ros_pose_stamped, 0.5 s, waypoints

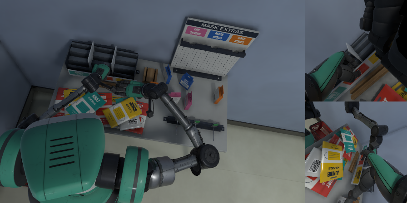R 445 -149 954, 32 0 -95, 1 100 1, 96, tips 15 -36 107, 21 130 107, 4 130 108, -13 131 105, -31 125 84. L 560 12 885, 24 1 -97, -96 18 -23, 0, tips 16 -38 124, 22 -53 125, 3 -51 125, -12 -48 122, -27 -50 109. Base. Camera -65 -170 2043, 41 -7 -91, 12 -98 13
right_pose: {position: {x: 0.4449, y: -0.1494, z: 0.9537}, orientation: {x: 0.004, y: 0.987, z: 0.003, w: 0.161}}
right_gripper: {position: 0.0960}
right_thumb: {thumb_x: 0.0152, thumb_y: -0.0358, thumb_z: 0.1067}
right_index: {index_x: 0.0212, index_y: 0.1295, index_z: 0.1069}
right_middle: {middle_x: 0.0037, middle_y: 0.1304, middle_z: 0.1078}
right_ring: {ring_x: -0.0127, ring_y: 0.1308, ring_z: 0.1046}
right_little: {little_x: -0.0307, little_y: 0.1247, little_z: 0.0838}
left_pose: {position: {x: 0.5603, y: 0.0116, z: 0.8851}, orientation: {x: -0.636, y: 0.762, z: -0.074, w: 0.093}}
left_gripper: {position: 0.0000}
left_thumb: {thumb_x: 0.0161, thumb_y: -0.0384, thumb_z: 0.1235}
left_index: {index_x: 0.0219, index_y: -0.0533, index_z: 0.1254}
left_middle: {middle_x: 0.0034, middle_y: -0.0508, middle_z: 0.1247}
left_ring: {ring_x: -0.0119, ring_y: -0.0484, ring_z: 0.1216}
left_little: {little_x: -0.0273, little_y: -0.0503, little_z: 0.1088}
base: {forward: 0.0000, left: 0.0000, turn_left: 0.000}

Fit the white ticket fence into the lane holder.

right_pose: {position: {x: 0.4451, y: -0.1491, z: 0.9535}, orientation: {x: 0.004, y: 0.987, z: 0.003, w: 0.161}}
right_thumb: {thumb_x: 0.0151, thumb_y: -0.0360, thumb_z: 0.1065}
right_index: {index_x: 0.0211, index_y: 0.1297, index_z: 0.1062}
right_middle: {middle_x: 0.0036, middle_y: 0.1304, middle_z: 0.1078}
right_ring: {ring_x: -0.0128, ring_y: 0.1308, ring_z: 0.1046}
right_little: {little_x: -0.0305, little_y: 0.1249, little_z: 0.0843}
left_pose: {position: {x: 0.5813, y: 0.0334, z: 0.8863}, orientation: {x: -0.632, y: 0.770, z: -0.053, w: 0.067}}
left_gripper: {position: 0.0002}
left_thumb: {thumb_x: 0.0174, thumb_y: -0.0569, thumb_z: 0.1167}
left_index: {index_x: 0.0205, index_y: -0.0426, index_z: 0.1211}
left_middle: {middle_x: 0.0039, middle_y: -0.0468, middle_z: 0.1227}
left_ring: {ring_x: -0.0114, ring_y: -0.0457, ring_z: 0.1201}
left_little: {little_x: -0.0272, little_y: -0.0501, little_z: 0.1087}
base: {forward: 0.0000, left: 0.0002, turn_left: 0.000}
